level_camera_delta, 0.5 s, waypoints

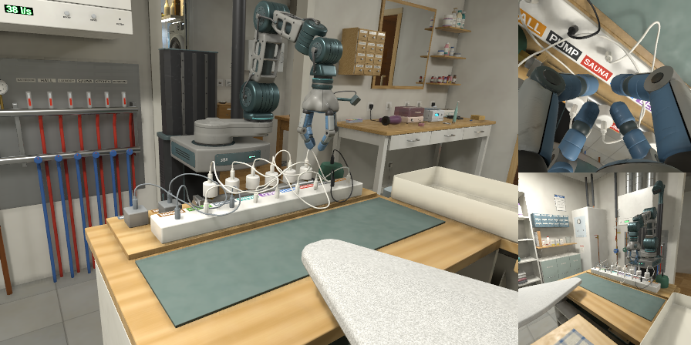R 180 196 1015, -1 100 1, -90 0 -45, 25, tips 0 -22 157, 23 0 158, 0 22 157, -22 0 158. Base. Camera 1180, 1 28 96, 100 -4 0

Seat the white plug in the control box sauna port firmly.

R505583493499455498499t500499500i500500500m500500500r500500500 B500500500
